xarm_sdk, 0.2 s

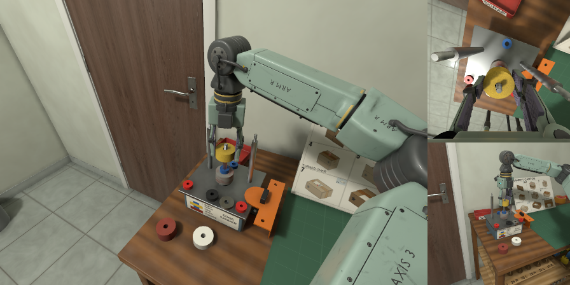R 660 166 202, 0 0 -100, 21 -98 0, 52. Base. Head 22 35. Camera 238 32 544, 76 30 -58, 37 -93 0
arm.set_servo_cartesian([659.6, 166.3, 202.3, -179.8, -0.1, 12.3])
arm.set_gripper_position(367)
base.move(0.0, 0.0, 0.0)
head.move(21.7, 35.4)

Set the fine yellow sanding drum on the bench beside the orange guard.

arm.set_servo_cartesian([658.7, 166.0, 258.3, -179.9, 0.0, 12.3])
arm.set_gripper_position(326)
base.move(-0.1, 0.0, 0.0)
head.move(21.6, 35.4)
